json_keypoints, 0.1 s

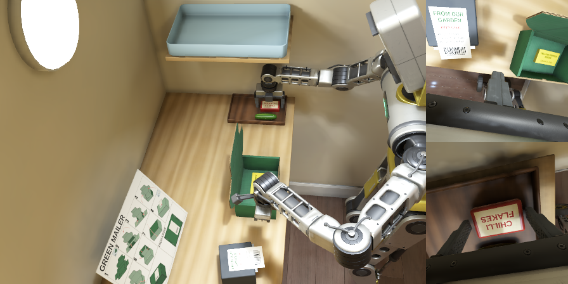R 485 -437 28, 1 -16 -99, -100 -2 -1, 98. L 464 233 196, 10 -18 -98, -2 -98 18, 0. Base. Camera 374 1007 1421, 18 -65 -74, -98 -15 -11
{"right": {"points": [483.7, -418.3, 146.0, 544.0, -436.4, 28.0, 426.1, -438.4, 27.0]}, "left": {"points": [451.2, 254.2, 313.8, 463.4, 223.1, 198.1, 463.8, 242.8, 194.6]}, "base": [0.0, 0.0, 0.000]}

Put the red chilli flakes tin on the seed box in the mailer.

{"right": {"points": [483.5, -418.2, 141.9, 543.9, -436.4, 24.1, 426.1, -438.5, 22.9]}, "left": {"points": [451.2, 254.3, 313.7, 463.3, 223.2, 198.1, 463.7, 242.9, 194.5]}, "base": [0.2, 0.0, 0.000]}
